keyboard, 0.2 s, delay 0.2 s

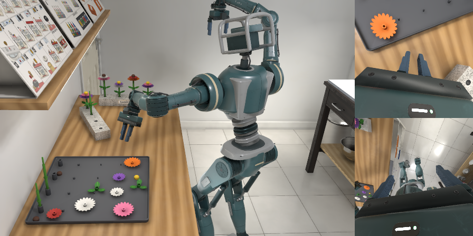R 249 415 1956, 0 100 0, 83 0 56, 110. L -223 826 1414, -25 87 -42, -86 0 50, 21. Base. Camera 899, 2 45 89, 100 -4 0

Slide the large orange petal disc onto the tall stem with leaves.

L> d19 r1 s30 q6
